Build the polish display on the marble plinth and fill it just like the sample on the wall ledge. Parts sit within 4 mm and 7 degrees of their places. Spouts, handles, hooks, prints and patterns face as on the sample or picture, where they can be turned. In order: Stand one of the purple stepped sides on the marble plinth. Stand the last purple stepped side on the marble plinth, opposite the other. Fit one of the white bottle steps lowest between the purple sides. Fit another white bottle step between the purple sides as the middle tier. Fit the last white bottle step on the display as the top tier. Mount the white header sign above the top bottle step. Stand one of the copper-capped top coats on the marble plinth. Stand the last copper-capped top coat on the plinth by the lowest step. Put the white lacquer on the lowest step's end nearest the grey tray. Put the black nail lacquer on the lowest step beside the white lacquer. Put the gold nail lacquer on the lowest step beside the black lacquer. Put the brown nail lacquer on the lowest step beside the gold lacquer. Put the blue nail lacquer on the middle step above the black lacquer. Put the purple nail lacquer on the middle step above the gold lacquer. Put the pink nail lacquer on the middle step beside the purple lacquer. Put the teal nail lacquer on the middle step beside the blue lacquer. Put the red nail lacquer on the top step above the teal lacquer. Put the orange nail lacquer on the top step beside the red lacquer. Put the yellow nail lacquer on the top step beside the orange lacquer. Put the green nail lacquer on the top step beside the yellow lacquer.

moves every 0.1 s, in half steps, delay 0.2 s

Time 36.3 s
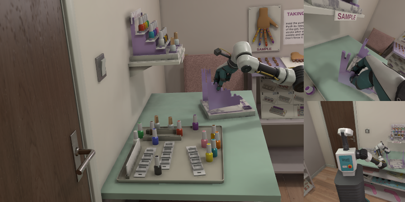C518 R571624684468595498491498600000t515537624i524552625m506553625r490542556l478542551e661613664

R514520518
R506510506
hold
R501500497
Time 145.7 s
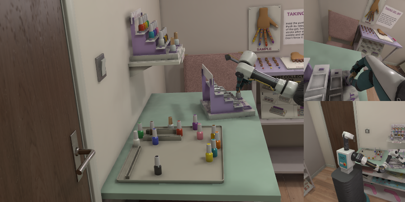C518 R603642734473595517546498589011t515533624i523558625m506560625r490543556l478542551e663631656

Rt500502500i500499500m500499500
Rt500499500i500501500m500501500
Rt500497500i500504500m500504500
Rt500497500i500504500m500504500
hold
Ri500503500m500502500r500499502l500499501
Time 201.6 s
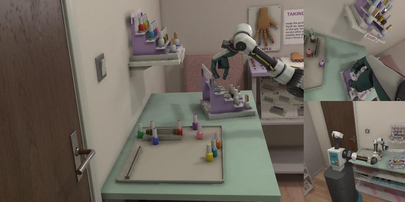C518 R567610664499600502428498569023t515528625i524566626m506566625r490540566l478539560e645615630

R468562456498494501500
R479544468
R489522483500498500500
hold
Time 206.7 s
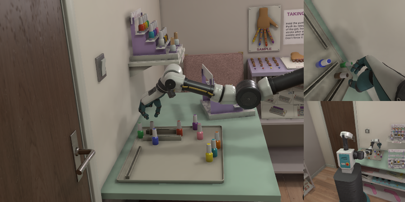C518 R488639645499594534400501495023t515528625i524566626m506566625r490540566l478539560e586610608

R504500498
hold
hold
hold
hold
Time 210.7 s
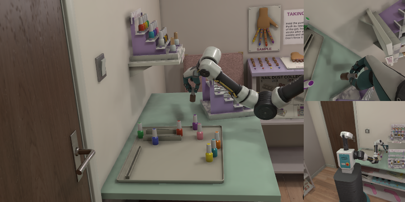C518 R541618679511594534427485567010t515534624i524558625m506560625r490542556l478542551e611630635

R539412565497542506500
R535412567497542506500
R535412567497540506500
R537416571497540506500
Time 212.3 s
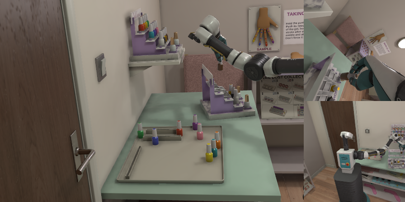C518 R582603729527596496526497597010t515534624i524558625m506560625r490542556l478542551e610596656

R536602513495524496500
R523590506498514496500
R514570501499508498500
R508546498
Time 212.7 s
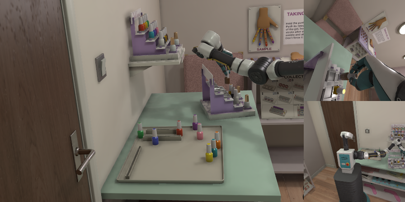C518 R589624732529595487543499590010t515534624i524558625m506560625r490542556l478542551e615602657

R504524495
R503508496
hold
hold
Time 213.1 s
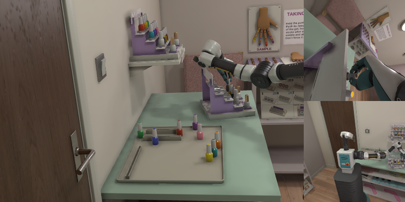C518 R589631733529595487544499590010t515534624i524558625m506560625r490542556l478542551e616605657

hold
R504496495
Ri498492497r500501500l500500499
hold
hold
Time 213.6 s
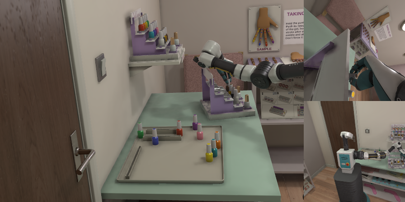C518 R589631732529595487544499590010t515534624i524558625m506560625r490543556l478542551e616605657

hold
hold
R503496494
hold
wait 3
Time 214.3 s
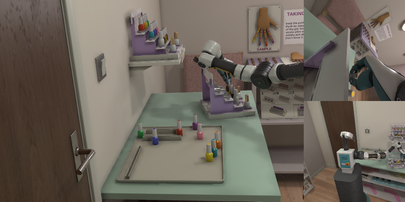C518 R589631732529595487544499590010t515534624i524558625m506560625r490543556l478542551e616606657

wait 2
R504494495500490500500
R506492494500478500500
R506492494500466500500
R503492494500462500500
R503494494500462500500
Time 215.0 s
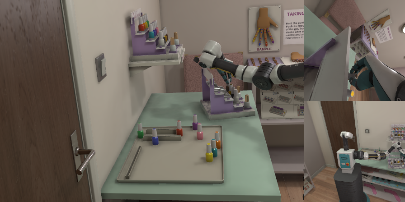C518 R589630732531595490535499594010t515534624i524558625m506560625r490543556l478542551e623610660

R503496494500464500500
R502498495500468500500
R502500495500474500500
R502500495499484503500
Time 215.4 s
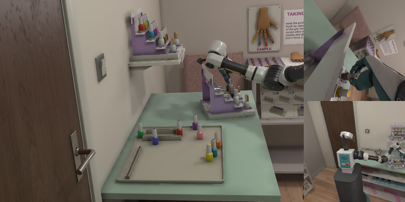C518 R590630732533594498510499599010t515534624i524558625m506560625r490543556l478542551e636611666

hold
hold
R504494498500500500500
hold
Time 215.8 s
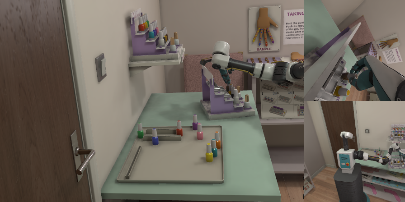C518 R589631731532595501500499600010t515534624i524558625m506560625r490543556l478542551e642609668

hold
R504498498
R503500496499500503500
R502504495
R503506496
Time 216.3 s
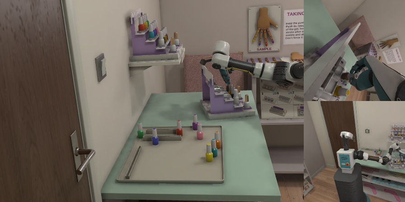C518 R589631732532595501500499600010t515534624i524558625m506560625r490543556l478542551e642609668

R503508496
R504510498
R504508498
R504506498
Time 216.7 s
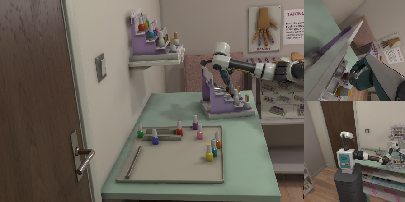C518 R589633731531595500500499600010t515534624i524558625m506560625r490543556l478542551e643609669

hold
hold
hold
hold
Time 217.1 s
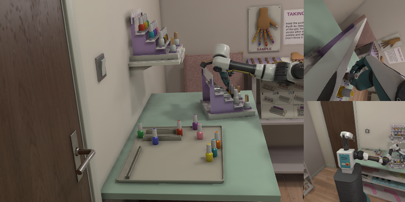C518 R589635732531595500500499600011t515533624i524558625m506560625r490543556l478542551e643610668

hold
Rt502512497
Rt501506499i499496499m500498499
Rt500499500i500501500m500501500
Rt500498500i500503500m500502500
Rt500496500i500504500m500504500
Rt500496500i500504500m500504500
Ri500505500r500499501l500499501
Rr500500503l501497503
Rr500499504l500499504
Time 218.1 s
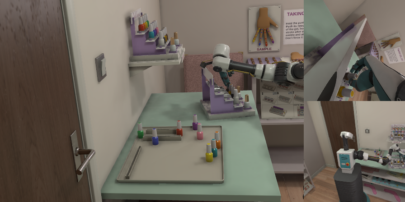C518 R589635732531595500500500600020t515529624i524563625m506564625r490543556l478542551e643610668

R502484495r500499503l501499503
R499466494501498502500r500497504l501500505
R486440487502496504500m501501500r500498504
R473420478503494505500r500498503l500500503
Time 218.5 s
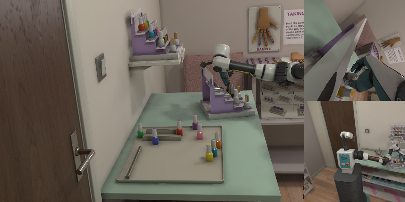C518 R589633731531595500500500600022t515528624i524566625m506565625r490542560l478539555e643609669

R458406468502494508500r500500502l500500502
R451400463505492509500r500500502
R445398456505490509500
R445400452505488509500
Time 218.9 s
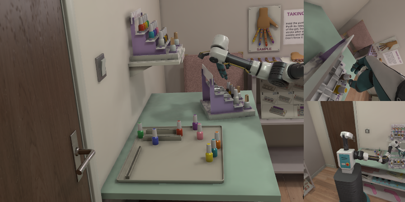C518 R583618727527596503497498600023t515528624i524566625m507566625r490540564l478539559e630609664

R442402447503486510500
R441408440503486510500
R439416431503484510500
R438424424504482507500
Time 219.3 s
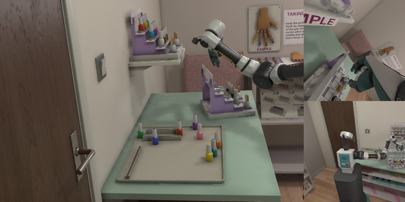C518 R571599718520598507488495599023t515528624i524566625m507566625r490540566l478539559e612604655

R437434415502480508500
R436444409502480508500
R438458404500480509500
R438468399500478509500
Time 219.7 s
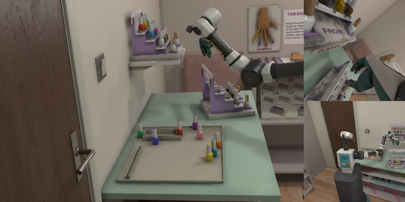C518 R558586703514598511477492597023t515528624i524566625m507566625r490540566l479539559e599599643

R439480397500478509500
R440490396499478507500
R442502395499478507500
R444512394498478505500
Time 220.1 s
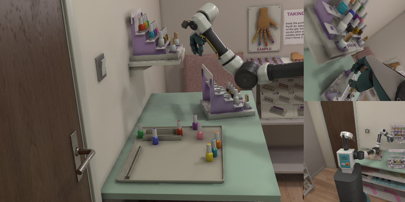C518 R545581684506599513463490592023t515528624i524566625m507566625r490540566l479539559e590599630

R446524393498478505500
R448532396496478505500
R447540399496478505500
R446544402495480503500
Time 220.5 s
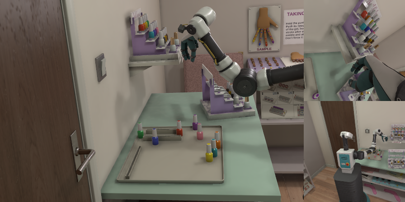C518 R533584663501599513450489586023t515528624i524566625m507566625r490540566l479539559e586604617

R444552407496480502500
R443556413495482503500
R437562420494482501500
R432564427493484499500
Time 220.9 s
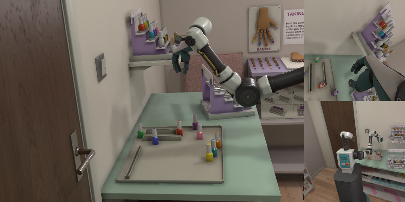C518 R522594644498599510439490578023t515528624i524566625m507566625r490540566l479539559e586610604

R426570437495486498500
R425574447493488499500
R425580456493488499500
R428586466494490497500
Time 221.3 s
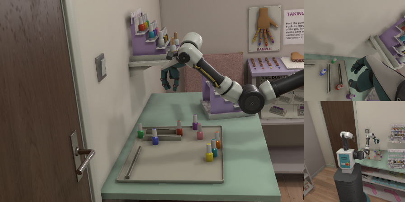C518 R508608631498600506431494572023t515528624i524566625m507566625r490540566l479539559e586612596

R438590476495492498500
R452596482495494498500
R470586491
R486570494
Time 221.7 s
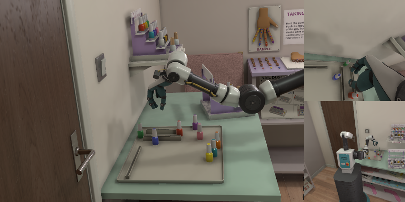C518 R494626624500600501426499568023t515528624i524566625m507566625r490540566l479539559e585610594

R496544497
R501522497
R502506499
hold
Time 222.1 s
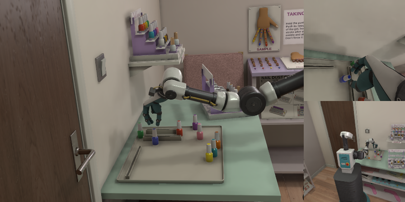C518 R491639623500600500426500567023t515528624i524566625m507566625r490540566l479539559e586613594

hold
hold
hold
hold
R502496499
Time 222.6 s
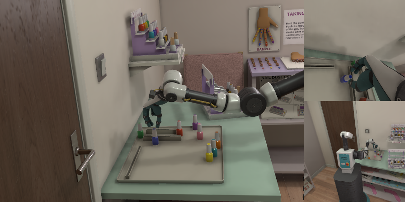C518 R491640623500600500426500567023t515528624i524566625m507566625r490540566l479539559e586613594

R503496501
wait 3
R504514498500498500500t500505500i500495500m500495500
R504532498
R504540498t500505500i500495500m500495500
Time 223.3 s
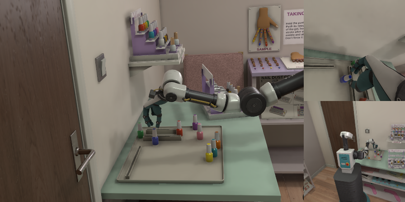C518 R491640624500600500426500567022t515528624i524566625m507566625r490540566l479539559e586613594

R504530498t500505500i500495500m500495500
R504514498t500502500i500494500m500495500
Rt501502499i499498499m499499499
Rt501508497i499497498m499498498r500501499l500500499
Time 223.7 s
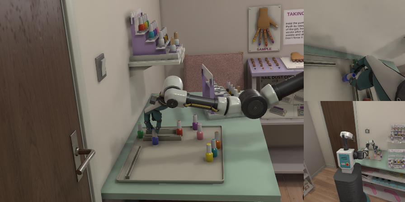C518 R491647624500600500425500566012t514533625i524560626m507560626r490540566l479539559e587616594

Rt502514496i498496498m499497498r500500497l501500497
Rt502514496i499494498m500496498
Ri499493498r500500497l501501497
Rt502512496r500500497
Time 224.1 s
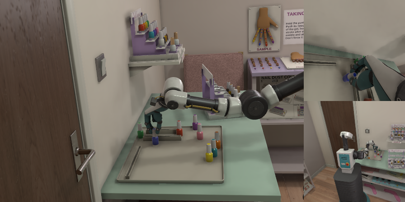C518 R491647624500600500425500566010t515534624i524560625m506559625r490540564l479539558e587616594

R502490499r500500497l500500498
R502474499r500500497l500500498
R505456504
R508444511r500501498l500501498
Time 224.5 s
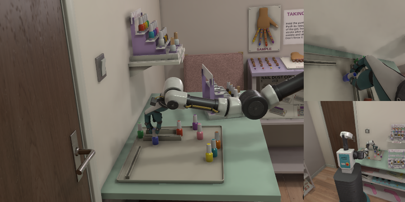C518 R491647624500600500425500566010t515535624i525560626m506559624r490540560l479540555e587615594

R517446527
R526452545
R535466567i498492497r499501499l500501498
R542480584
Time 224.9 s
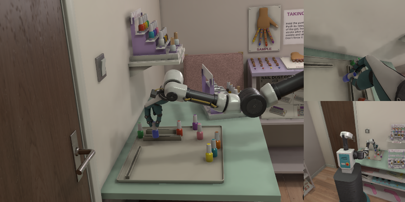C518 R493638627500600500425500566010t515535624i525560626m506559625r490541558l479541552e587614597

R543492595
R542502597r500501499
R536508594
R531512588
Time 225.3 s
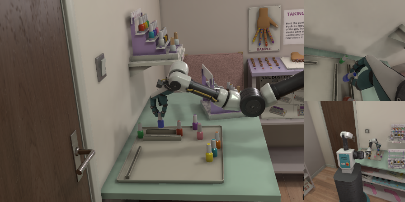C518 R500635645500600500425500566010t515535624i524560625m506559624r490541557l478542551e590618609

R522510576
R517510559
R511504537
hold
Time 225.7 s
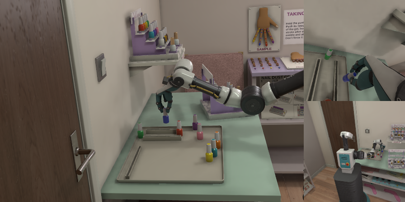C518 R505638661500600500425500566010t515535624i524560625m506559624r490542556l478542551e594619619

hold
hold
hold
B499500500
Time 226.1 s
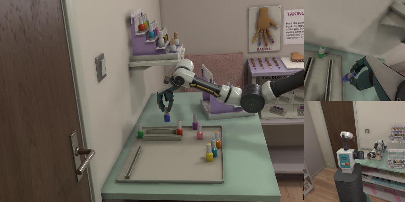C518 R506639665500600500425500566010t515535624i524560625m506559624r490542556l478542551e594619621

B491498500
Rt501511497m500496499r500501499 B477495500
B461491501
B451488501
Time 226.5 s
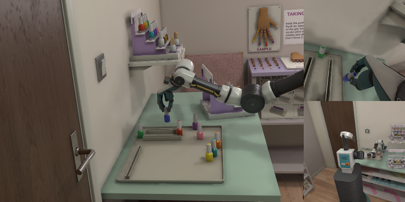C518 R507639665501600500425500566010t515535624i524560625m506559624r490542556l478542551e598619622

B447487501
B451488500
B461491500
B477495500
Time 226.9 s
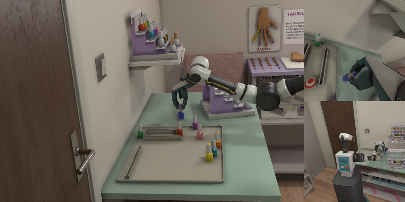C518 R529638670500600500425500566010t514534624i524560625m506559625r490543556l478542551e619619627

hold
hold
hold
R503496501
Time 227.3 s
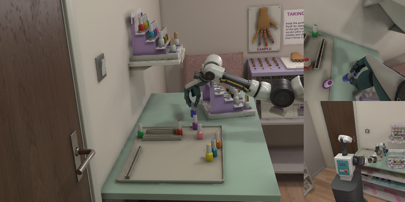C518 R537638672500600500425500566010t514534624i524560625m506559625r490543556l478542551e624619627

hold
hold
hold
hold
